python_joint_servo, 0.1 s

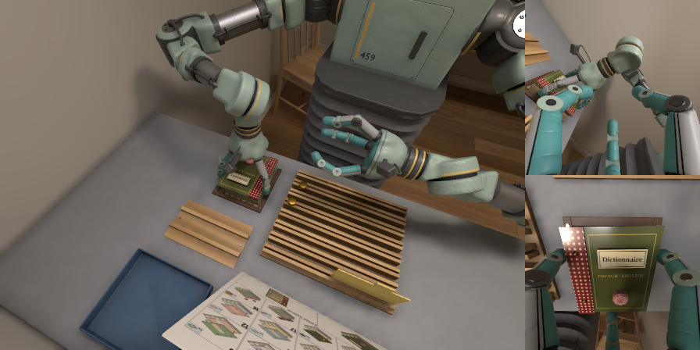R joints 73 47 -80 120 -140 115 -31, 421 -209 43, 0 0 -100, -43 -90 0, 132, tips 0 -76 147, 64 37 147, -63 36 147. L joints 49 42 -62 128 -85 24 -41, 383 -47 216, 6 -100 -2, 0 -2 100, 65, tips 0 40 147, 35 -20 147, -35 -20 147. Torso joints 317. Base. Camera 770 4 588, -53 -26 -81, -47 88 2
right.servo_j([1.276, 0.815, -1.389, 2.093, -2.436, 2.013, -0.538])
right.gripper.move(0.132)
right.move_thumb(0.000, -0.076, 0.147)
right.move_index(0.064, 0.037, 0.147)
right.move_middle(-0.063, 0.036, 0.147)
left.servo_j([0.847, 0.739, -1.081, 2.230, -1.483, 0.411, -0.716])
left.gripper.move(0.065)
left.move_thumb(0.000, 0.040, 0.147)
left.move_index(0.035, -0.020, 0.147)
left.move_middle(-0.035, -0.020, 0.147)
torso.move(0.317)
base.move(0.000, 0.000, 0.000)

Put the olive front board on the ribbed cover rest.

right.servo_j([1.294, 0.814, -1.385, 2.098, -2.425, 2.027, -0.540])
right.gripper.move(0.117)
right.move_thumb(0.000, -0.070, 0.148)
right.move_index(0.057, 0.032, 0.149)
right.move_middle(-0.058, 0.033, 0.148)
left.move_thumb(0.000, 0.040, 0.146)
left.move_index(0.035, -0.021, 0.147)
